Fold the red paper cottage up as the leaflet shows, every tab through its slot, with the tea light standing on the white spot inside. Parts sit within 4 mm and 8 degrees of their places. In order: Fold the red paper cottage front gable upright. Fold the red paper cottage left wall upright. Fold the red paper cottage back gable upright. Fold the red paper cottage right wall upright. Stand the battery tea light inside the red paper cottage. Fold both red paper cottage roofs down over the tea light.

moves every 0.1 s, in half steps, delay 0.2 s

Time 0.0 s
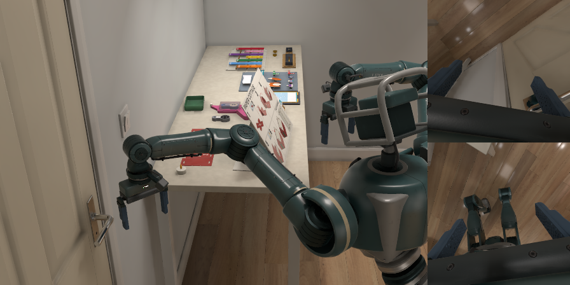C527 R589698645500600500582500557110e660656662 L439712564499600500417499444110e508671591

hold
R500496500 L500496500
R500488500e500488500 L500488500e500488500
R500476500e500474500 L500476500e500474500
R500464500e500462500 L500464500e500462500
R500454500e500458500 L500454500e500458500
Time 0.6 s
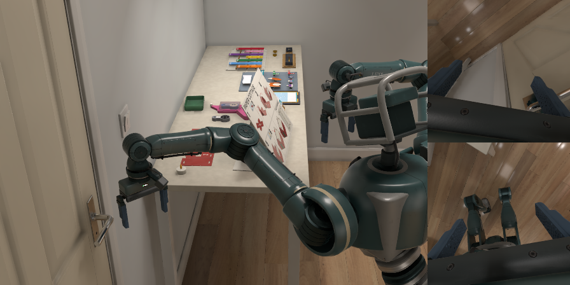C527 R589695645500600500582500557110e660653662 L439709564499600500417499444110e508668591

R500446500e498454499 L500446500e499452497
R500450500e498454499 L500448500e499454497
R500454500e500456500 L500454500e500456500
R500456500e500456500 L500458500e500456500
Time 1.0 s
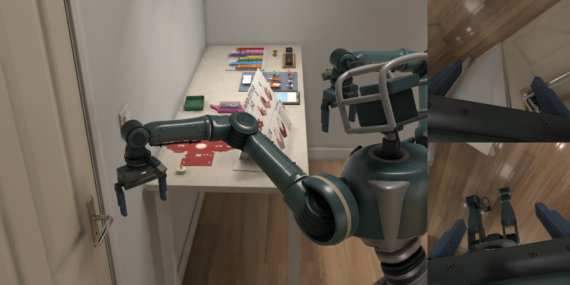C527 R589685645501600500582500557110e660644662 L439699564499600500417499444110e508659591

R500458500e500458500 L500458500e500458500
R500460500e500458500 L500460500e500458500
R500460500e500458500 L500460500e500458500
R500458500e500458500 L500458500e500458500
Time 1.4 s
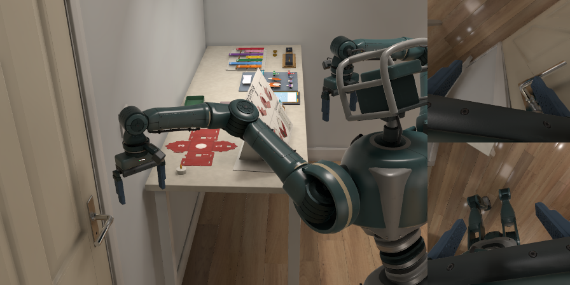C527 R589676645501600500582500557110e660635662 L439690564499600500417499444110e508650591

R500456500e500458500 L500456500e500458500
R500458500e500458500 L500458500e500458500
R500458500e500458500 L500458500e500458500
R500460500e500458500 L500460500e500458500
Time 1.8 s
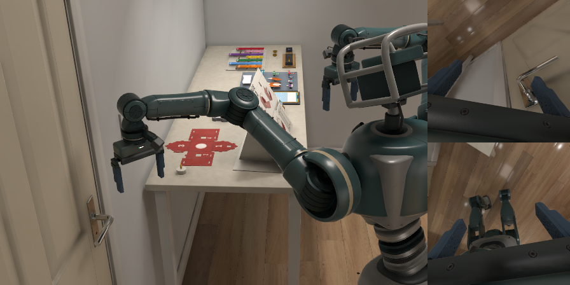C527 R589667645500600500582500557110e660626662 L439681564499600500417499444110e508641591

R500460500e500458500 L500460500e500458500
R500458500e500458500 L500460500e500458500
R500464500e499460502 L500464500e499460502
R500474500e501464503 L500474500e500466504
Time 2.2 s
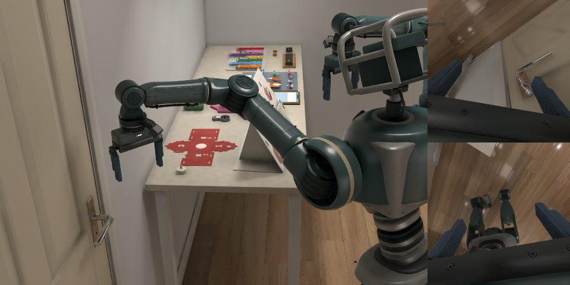C527 R589658645501600500582500557110e660617662 L439672564499600500417499444110e508632591

L500486500
R500496500
hold
hold
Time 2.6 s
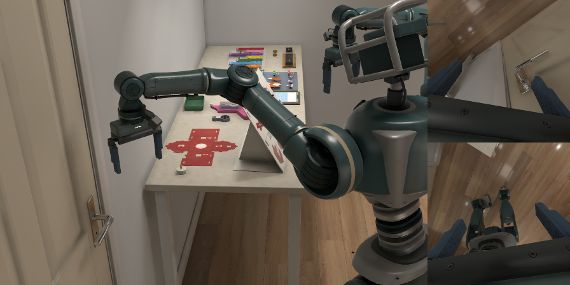C527 R589655645501600500582500557110e660613662 L439669564499600500417499444110e508628592

hold
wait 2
B500497502
B500494505
B500492507
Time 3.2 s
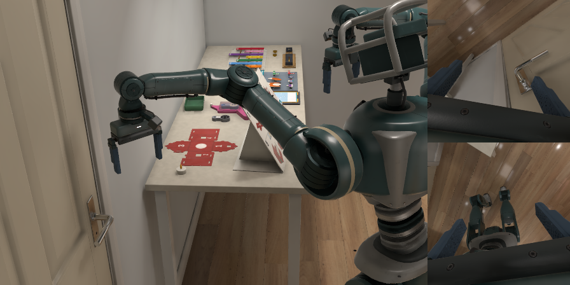C527 R589655645500600500582500557110e660613663 L439669564499600500417499444110e508628591

B500490509
R500500500 B501487511
B501484514
B501481516
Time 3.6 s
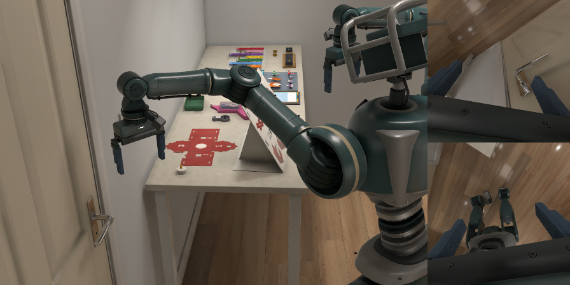C527 R590655647501600500581500559110e661613666 L442669562499600500419499442110e511628591

B500479518
B500477519
B501476521
B501474523
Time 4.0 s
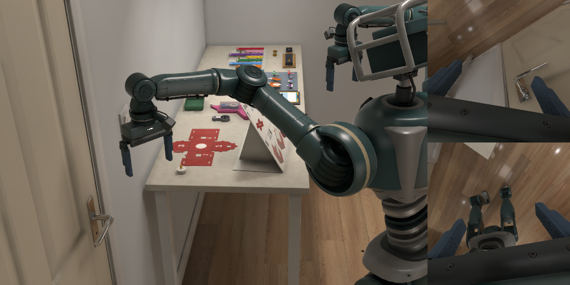C527 R592655651501600500578500563110e663613674 L449669559499600500422499438110e516628592

B501471525
B501469526
B502468527
B502466529
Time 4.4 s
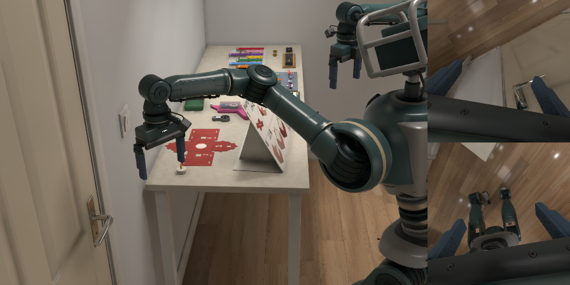C527 R595655657501600500573500568110e664613685 L458669555499600500426499433110e524628592

B502465531
B501464532
B501462533
B502461533
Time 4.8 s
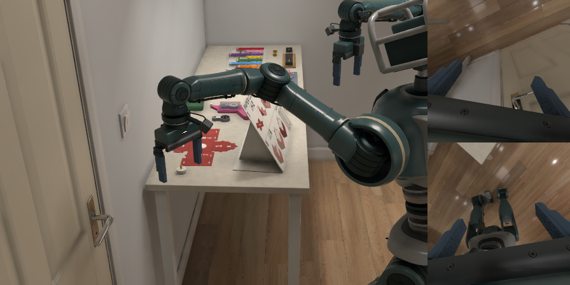C527 R598655664501600500567500574110e664613699 L471669551499600500432499427110e532628594

B502460534
B502460534
B502458535
B502459535
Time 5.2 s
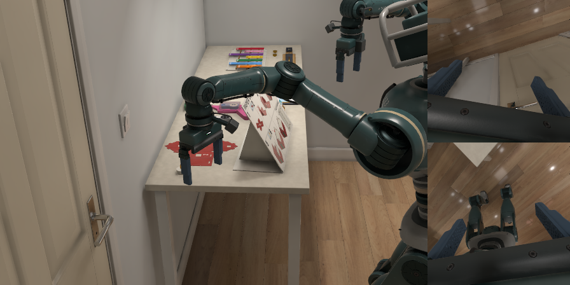C527 R601655673501600500560500580110e663613714 L485669548499600500440499420110e543628597

B502458536
B502458536
B502458536
B502458536
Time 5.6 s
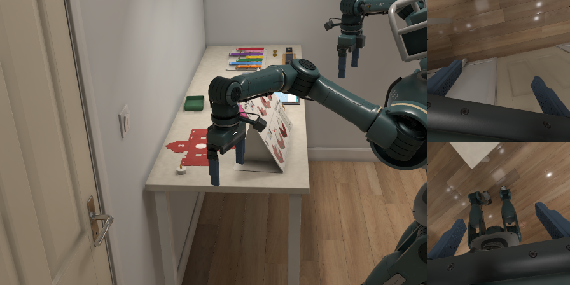C527 R603655683501600500551500586110e661613730 L501669546499600500448499415110e553628601

B502460535
B502460534
B502460534
B502461533
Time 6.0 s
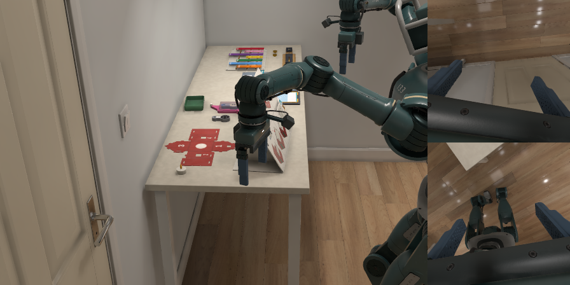C527 R604655692501600500542500591110e656613745 L516669546499600500457499410110e562628605

B502462533
B502464531
B501465530
B501467529
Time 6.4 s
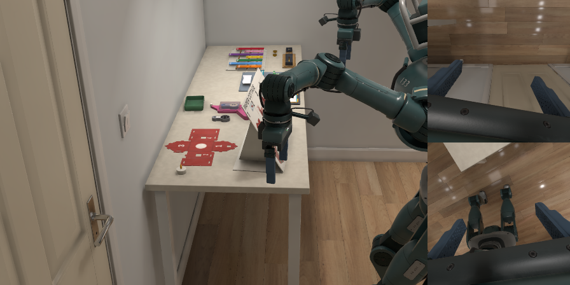C527 R604655702501600500533500594110e651613759 L531669548499600500466499406110e571628611

B501468528
B502470526
B501472524
B501474522
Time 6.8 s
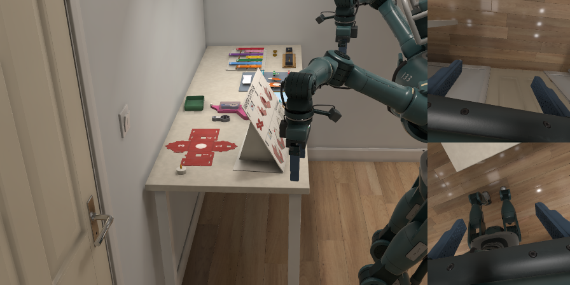C527 R603655709501600500525500597110e645613770 L543668550499600499474499403110e578628616

L500500500 B501476520
B501478519
B500480517
B500483515
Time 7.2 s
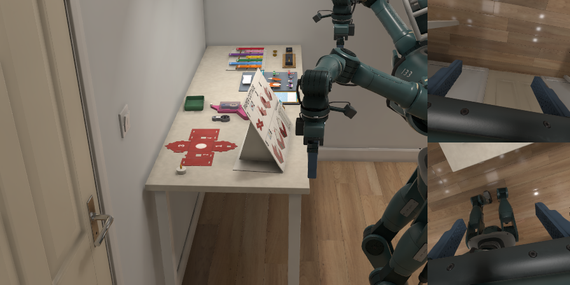C527 R602655715501600500519500598110e641613778 L552669552499600499480499402110e582628620

B501485513
B501488511
B500490508
B500493506
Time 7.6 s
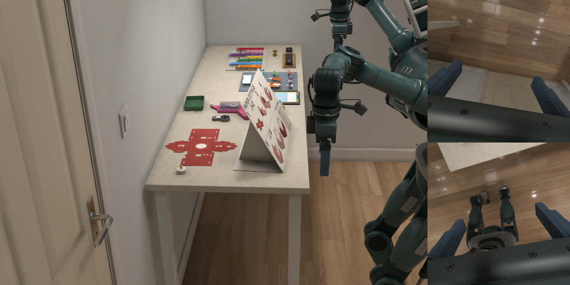C527 R601655719501600500515500599110e637613783 L558669554499600499485499401110e585628623

B500496504
hold
hold
hold
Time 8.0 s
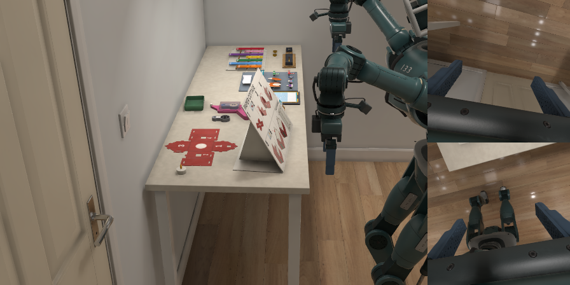C527 R601655720501600500513500599110e636613785 L561668555499600499486499401110e586628624

hold
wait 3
L501500498
L502498493498498500500
L503494485496496501500
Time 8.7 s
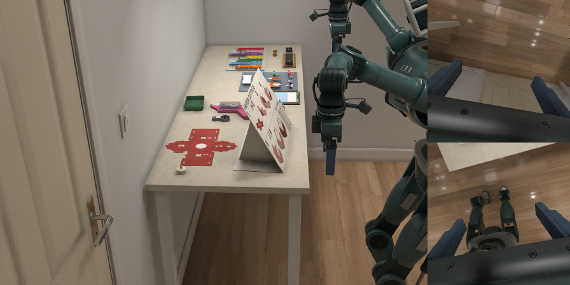C527 R601655720501600500513500599110e636613785 L560669555499600499486499401110e586628624

L504492474492494502500e493514489
L508488465490494502500e492518485
L510486458488492503500e491518482
L514480449484490504500e492520477
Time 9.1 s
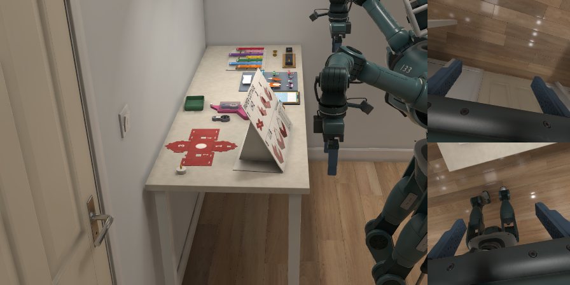C527 R601655720501600500513500599110e636613785 L561667551499600495489495401110e585630622

L517476444481490505500e490524476
L520472438478490503500e491528471
L519464436476490504500e492528467
L523458433472490503500e491536463
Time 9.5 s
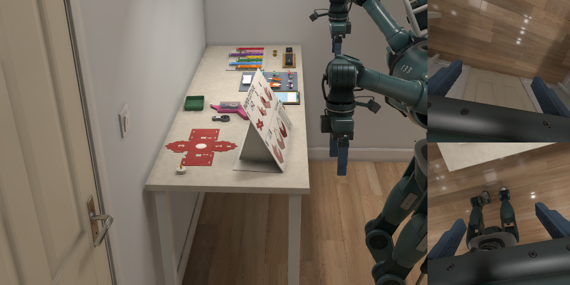C527 R601655720501600500513500599110e636613785 L564663540496599484496484401110e583634617

L523452435469490499500e493540463
L521446435464492496500e494542460
L518440440462494495500e496544460
L516434447461498491500e499544455
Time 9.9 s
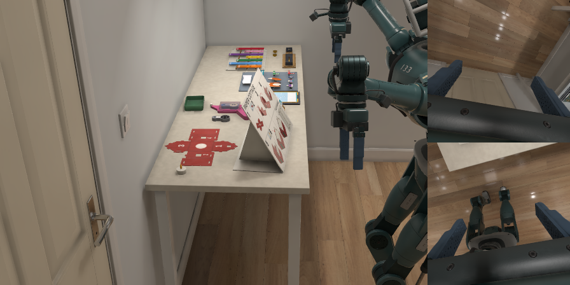C527 R601655720501600500513500599110e636613785 L569654526498593464503464407110e582642608

L510432454458500490500e501546454
L501432461457502484500e505550453
L491432469456504480500e509552453
L480436478457506475500e513548452
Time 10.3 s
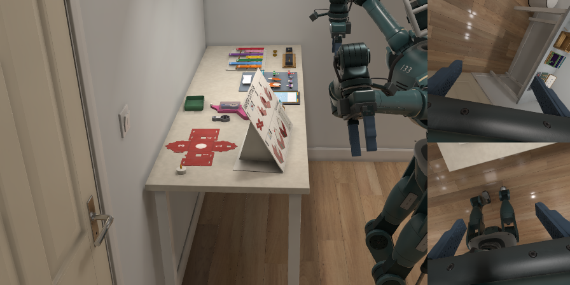C527 R601655720501600500513500599110e636613785 L572640516504579438501438421110e582651599

L472438480454508472500e517548451
L466440477448506471500e522550447
L459436469442504473500e529542442
L452434462434502475500e536536436
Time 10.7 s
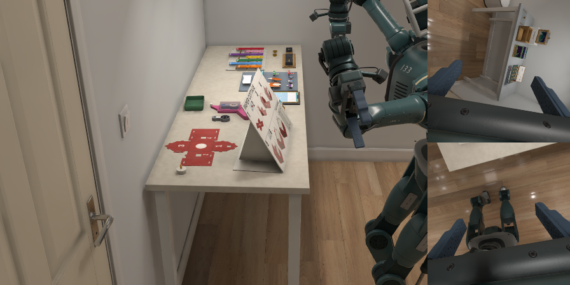C527 R601655720501600500513500599110e636613785 L567627511514553416485418445110e586661588

L445438458433506477500e540530437
L433454461435510477500e548528437
L427476464440516473500e550524436
L423496463446520472500e554522442
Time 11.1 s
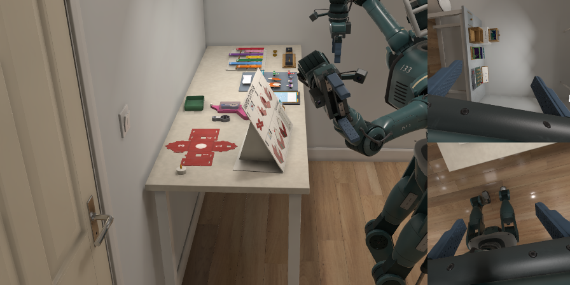C527 R601655720501600500513500599110e636613785 L557614503517508402468406487110e594667575

L421510464452528472500e554514444
L417522464457536475500e551508448
L418536466466542479500e553504454
L422552467474546479500e552502459
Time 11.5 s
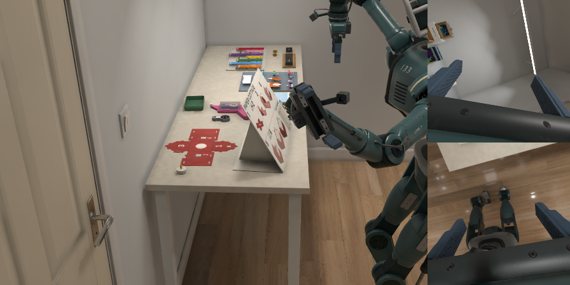C527 R601655720501600500513500599110e636613785 L541615495499469405451417528110e605670564

L434566467485546479500e550498461
L448578463495542479500e550494467
L463588459501538477500e546494470
L476592461507534478500e543492473
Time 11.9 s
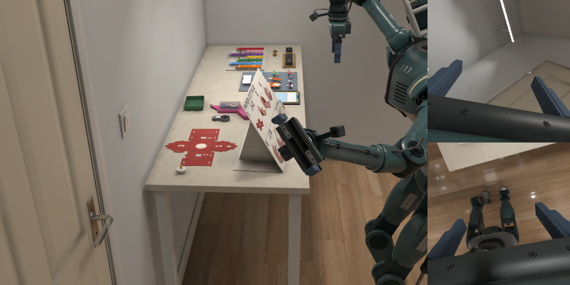C527 R601655720501600500513500599110e636613785 L526627488466457417453431555110e615670556

L490592459511528479500e540494478
L501586461514524480500e537492481
L509578463514518482500e531492484
L515568468513514485500e528494487
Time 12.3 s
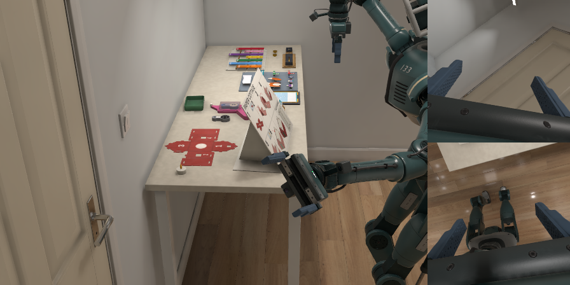C527 R601655720501600500513500599110e636613785 L522646479442468425456435562110e623669552

L516556473513510487500e526490490
L515544478512508489500
L513532485509504494500
L508520490505502497500
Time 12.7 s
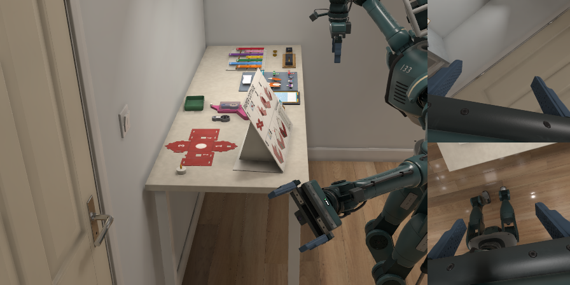C527 R601655720501600500513500599110e636613785 L525659473432482429455433560110e629667549

L503508495
L501502498
hold
hold
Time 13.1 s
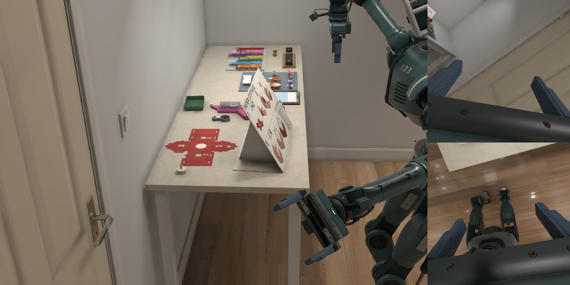C527 R601655720501600500513500599110e636613785 L527663471431485429455432558110e629667549

R493504496500520500460 L481490523499508494460
R484506492500544502460 L460484549498518490460
R474510488499570502460e502480481 L438490575497526486460
R470512485497586505460e505474476 L424504593498532484460
